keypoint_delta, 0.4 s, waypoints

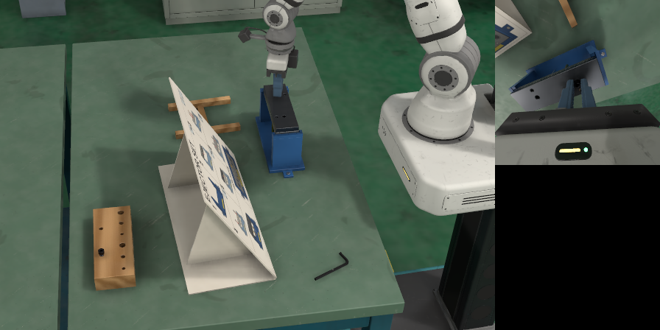R 89 1213 1677, 1 100 0, 16 0 99, 12. Base. Camera 2195, 1 66 75, 100 -1 0

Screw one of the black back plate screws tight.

R499499501498500489502500509 B500500500
